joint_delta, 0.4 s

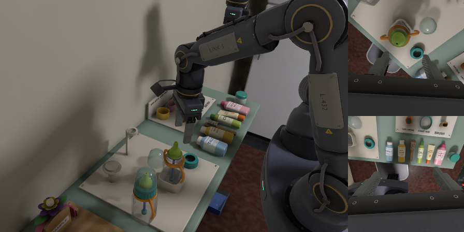R joints -6 2 7 95 -20 88 15, 376 -238 361, 0 0 -100, 0 -100 0, 110. L joints -35 34 -12 99 -14 57 66, 434 52 187, 0 0 -100, 54 -84 0, 69. Torso joints 535. Camera 315 700 676, 19 -81 -56, -96 -28 9

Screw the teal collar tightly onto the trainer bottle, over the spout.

R500500500501500499500500 L408619446514569390816504
